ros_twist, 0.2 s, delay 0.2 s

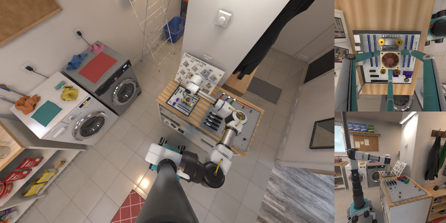R 573 9 95, 1 -1 -100, -74 67 -1, 66, tips 0 -39 199, 35 20 199, -33 20 200. Base. Camera 37 16 1065, 33 13 -93, 37 -93 0

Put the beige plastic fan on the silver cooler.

twist: {linear: {x: 0.001, y: 0.003, z: -0.007}, angular: {x: 0.00, y: 0.00, z: 0.00}}
gripper: {position: 0.051}
thumb: {thumb_x: 0.000, thumb_y: 0.000, thumb_z: 0.000}
index: {index_x: 0.000, index_y: 0.000, index_z: 0.000}
middle: {middle_x: 0.000, middle_y: 0.000, middle_z: 0.000}
cmd_vel: {linear: {x: 0.000, y: 0.000}, angular: {z: 0.00}}
